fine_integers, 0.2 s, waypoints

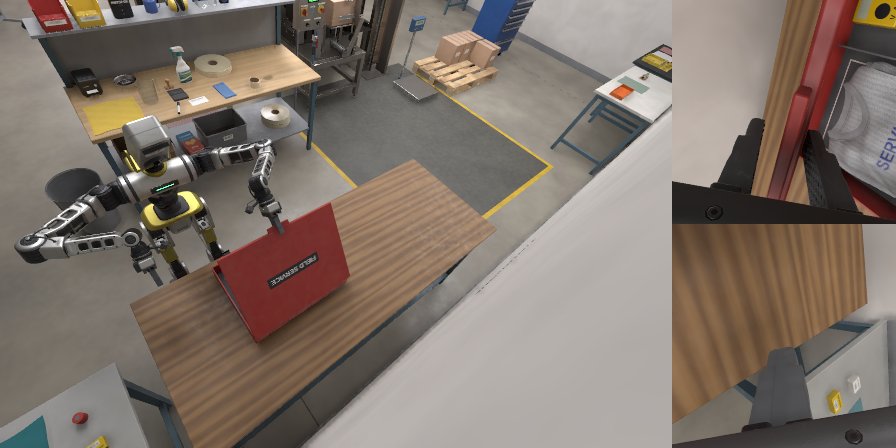R 457 -198 286, 64 -1 -76, 76 -1 64, 0. L 594 279 440, 72 0 -69, -69 0 -72, 32. Base. Camera 1225 -109 1512, -39 45 -80, 62 77 13
45745,-19787,28634,18221,18054,6585,0,59380,27866,43957,-17445,17526,-7418,3238,0,0,0

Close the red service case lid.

45828,-19793,28651,18246,18053,6604,0,60992,27858,44057,-17389,17591,-7433,3218,-1498,1,0
